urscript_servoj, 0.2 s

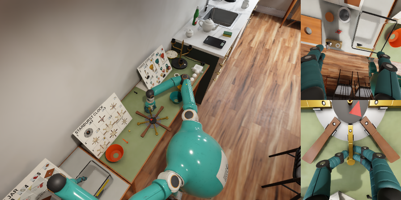R joints 104 95 -73 122 97 -81 12, 443 -308 21, 0 1 -100, 78 63 0, 10, tips 0 -14 146, 12 14 146, -12 13 146. L joints 157 89 -104 63 -73 114 -84, 519 480 291, 0 0 -100, 0 -100 0, 126, tips 0 75 145, 12 -74 147, -12 -74 147. Torso joints 324. Base. Camera 102 469 1298, 24 -55 -80, -92 -40 0
servoj([1.8151, 1.6655, -1.2694, 2.1313, 1.6992, -1.4136, 0.2179]) # right
rq_move(234) # right
set_thumb([0.000, -0.014, 0.146]) # right
set_index([0.012, 0.014, 0.146]) # right
set_middle([-0.012, 0.013, 0.146]) # right
servoj([2.7422, 1.5447, -1.8079, 1.0995, -1.2814, 1.9852, -1.4678]) # left
rq_move(0) # left
set_thumb([0.000, 0.075, 0.145]) # left
set_index([0.012, -0.074, 0.147]) # left
set_middle([-0.012, -0.074, 0.147]) # left
set_torso([0.324])
set_base([0.000, 0.000, 0.0000])

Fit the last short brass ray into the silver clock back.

servoj([1.8410, 1.6760, -1.2455, 2.1302, 1.7325, -1.4512, 0.2141]) # right
rq_move(205) # right
set_thumb([0.000, -0.022, 0.146]) # right
set_index([0.012, 0.021, 0.146]) # right
set_middle([-0.012, 0.021, 0.147]) # right
set_base([0.000, 0.000, -0.0001])
